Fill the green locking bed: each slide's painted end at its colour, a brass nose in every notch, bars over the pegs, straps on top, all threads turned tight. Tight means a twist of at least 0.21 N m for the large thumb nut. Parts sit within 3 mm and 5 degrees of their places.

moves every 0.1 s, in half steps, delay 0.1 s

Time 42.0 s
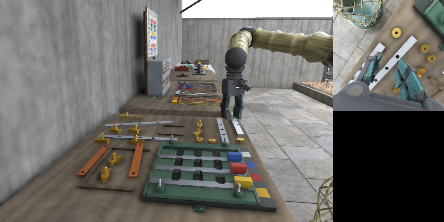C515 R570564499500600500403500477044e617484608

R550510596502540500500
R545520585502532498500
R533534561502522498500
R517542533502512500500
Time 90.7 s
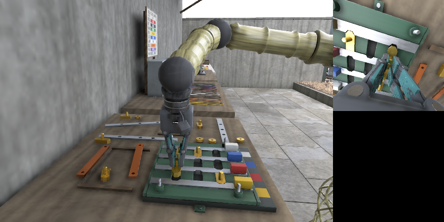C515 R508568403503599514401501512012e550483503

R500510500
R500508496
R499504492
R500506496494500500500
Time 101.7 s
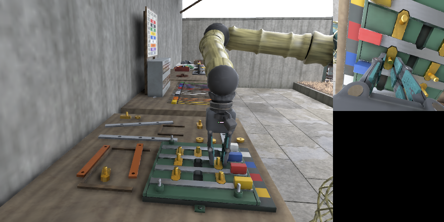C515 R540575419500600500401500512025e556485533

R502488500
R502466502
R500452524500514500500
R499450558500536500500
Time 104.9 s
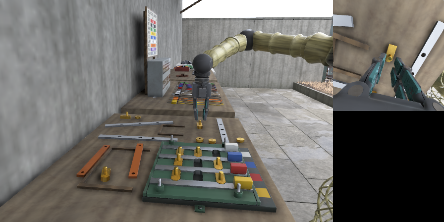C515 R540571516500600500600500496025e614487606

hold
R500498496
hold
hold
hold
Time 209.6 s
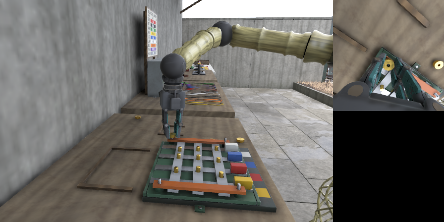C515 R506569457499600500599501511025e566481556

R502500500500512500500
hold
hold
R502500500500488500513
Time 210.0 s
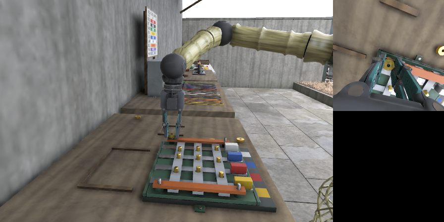C515 R506569457499600500600501492025e566480556

R502500498500472500500
R500498498502440500500
R500498498502412500500e500512504
R500500498500400500500
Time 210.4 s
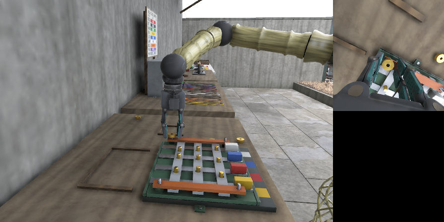C515 R506569457499600501597500525038e566482556

R502500502500398500500
R500498500500398500500
R500498498500398500500
R500500498502398500500e500512504
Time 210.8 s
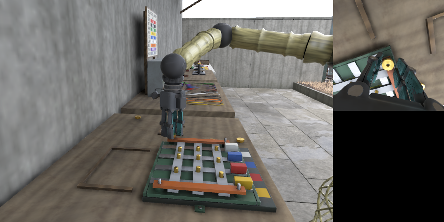C515 R506569457499600500560500580038e566483557

R500500500502398500500
R502500500500398500500
R500498500500398500500
R500500500500398500500e500512504
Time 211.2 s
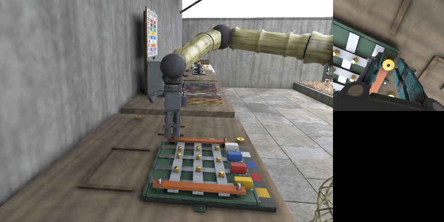C515 R506569457500600500488500599038e566484557

R500500498500398500500
R500500500500398500500
R502500500502398500500
R502500500502400500500e500508502
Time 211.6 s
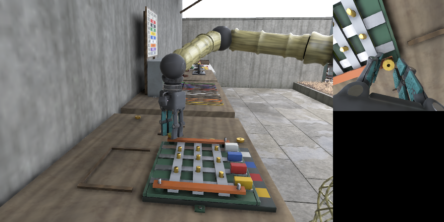C515 R506569457500600500422500562038e566486558

R502498498500398500500
R500500500500398500500
R500500500500398500500e500508502
R500500498502398500500
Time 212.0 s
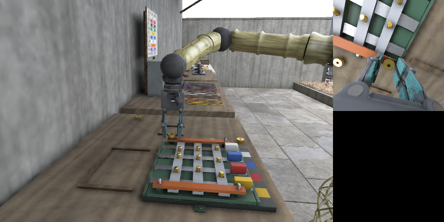C515 R506569457500600500400500491038e566487558

R500500498502398500500
R500498500500398500500e500508502
R500498500500398500500
R500500500500398500500
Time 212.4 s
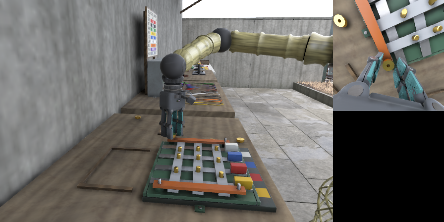C515 R506569457500600501435500424038e566489558

R500500498502398500500
R502500498502398500500e500510502
R502498500500398500500
R500500502500398500500
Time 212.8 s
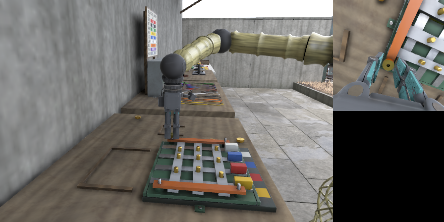C515 R506569457499600501507501400038e566490558

R500500500500398500500
R502500498502418500500
R502500498502458500500
hold
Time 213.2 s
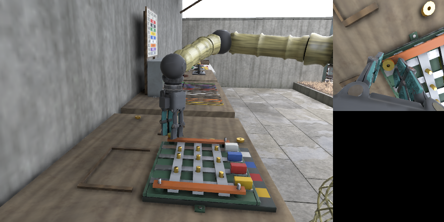C515 R506569457499600501573501432038e566490558

hold
R500500500500512500462e500508502
R500498500500528500500
R500498498500558500500
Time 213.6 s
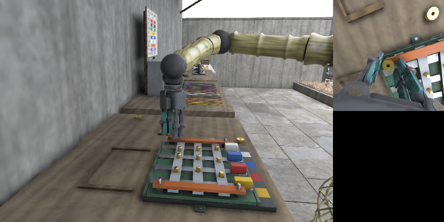C515 R506569457499600501572501431038e566491558

R500498498500586500500
R502498500498600500500
R502498500500602500500e502500504
R502498500500602500500
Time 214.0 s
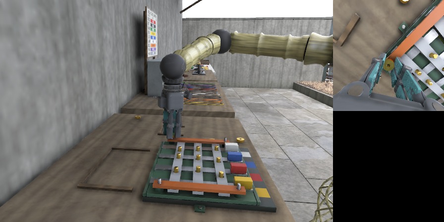C515 R506569457500600501523501403025e566490558

R502498500500602500500
R502498500500602500500
R502498500500602500500e500498500
R502498500500602500500
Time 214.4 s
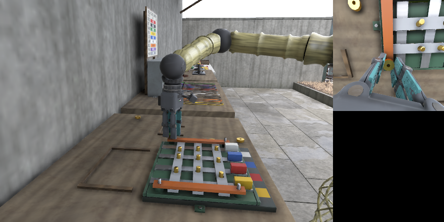C515 R506569457500600501448500414025e566489558

R502498500500602500500
R502498500500602500500e500494498
R502498500500602500500
R502498500500602500500e500500500
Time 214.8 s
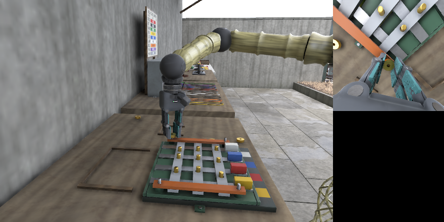C515 R506569457500600501403500475025e566488558

R502498500500604500500
R502498500500604502500
R502498500500602502500
R502498500500602500500e500494498
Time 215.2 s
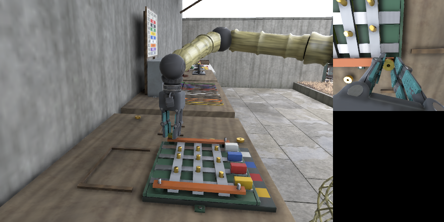C515 R506569457500600500413500550025e566487558

R502498500500602500500
R502498500500602500500
R502498500500602500500e500498500
R502498500500602500500
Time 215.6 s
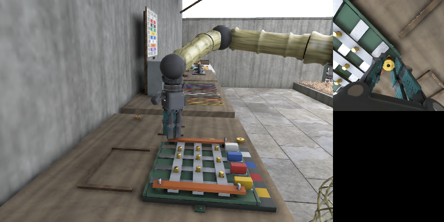C515 R506569457500600500473500596025e566485557

R502498500500602500500
R502498500500602500500
R502498500500602500500e500494498
R502498500500602500500
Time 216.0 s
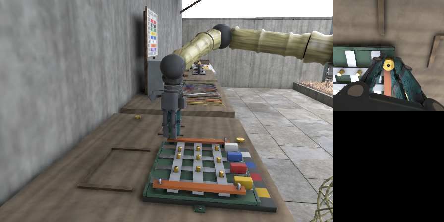C515 R506569457500600501547500588025e566483557

R502498500500602500500
R502498500500602502500e502494502
R502498498500602502500
R502498500498582500500
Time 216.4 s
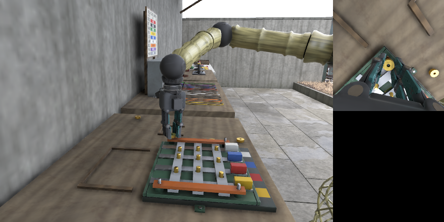C515 R506569457500600501595500530025e566482556

R502498500500542500500
R502498500500512500500
hold
hold
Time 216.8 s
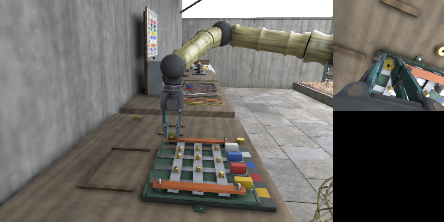C515 R506569457499600500600501492025e566481556

R502498500500488500513
R502498498500472500500
R502498498500440500500
R500500498500412500500
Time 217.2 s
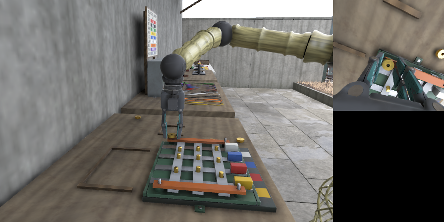C515 R506569457499600500600501502038e566481556

R500500500502400500500e500512504
R500500500502398500500
R500500500500398500500
R500498498500398500500
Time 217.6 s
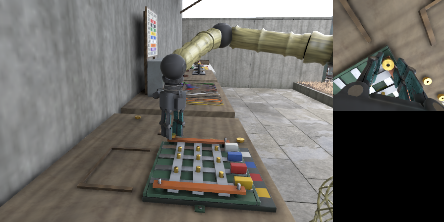C515 R506569457500600501575500567038e566483557

R502500500500398500500e500512504
R502500500500398500500
R500500500500398500500
R500498498500398500500
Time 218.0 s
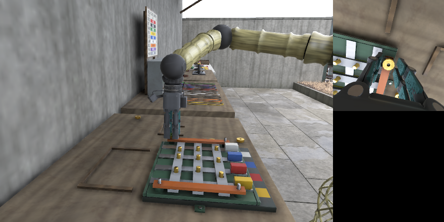C515 R506569457500600500507500600038e566485557

R500500498500398500500e500512504
R500500500502398500500
R500500502502398500500
R502500500500398500500
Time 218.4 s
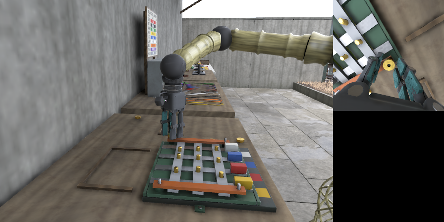C515 R506569457500600501428499570038e566486557

R502498498500398500500e500514504
R500498498500398500500
R500500500500398500500
R500500500500398500500
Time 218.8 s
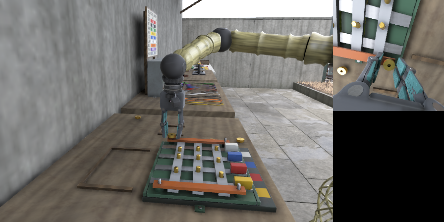C515 R506569457500600500400500509038e566488558

R500500500502400500500
R500500498502400500500e500510502
R500500498500398500500
R500500500500398500500
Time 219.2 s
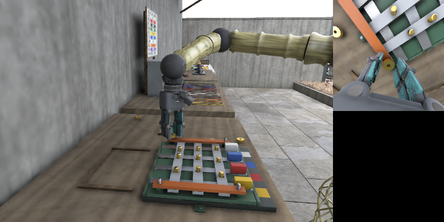C515 R506569457500600501422500438038e566489558

R502498500500398500500
R502498500502398500500
R500498500502398500500e500508502
R500500498500398500500
